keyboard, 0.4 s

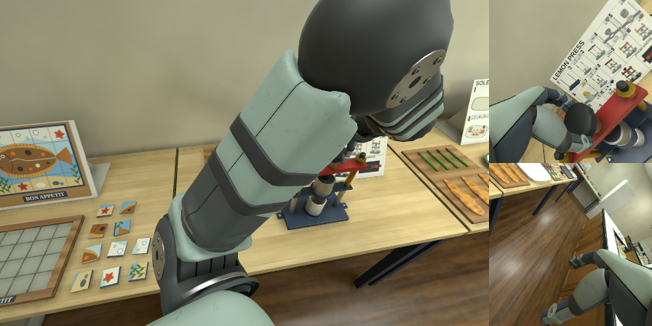R 447 371 -117, 0 100 0, 100 0 0, 81, tips 13 -8 103, 20 86 105, 5 88 106, -9 34 55. L 251 394 421, -2 100 0, 17 0 -99, 49, tips 12 -6 105, 20 -68 105, 5 -68 105, -9 -36 47. Base. Head 65 46. Camera 1553, 0 72 69, 100 0 0

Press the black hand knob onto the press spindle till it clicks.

R> s1 L> f13 x15 thumb 0 -1 -1 index 0 1 0 middle 0 1 0
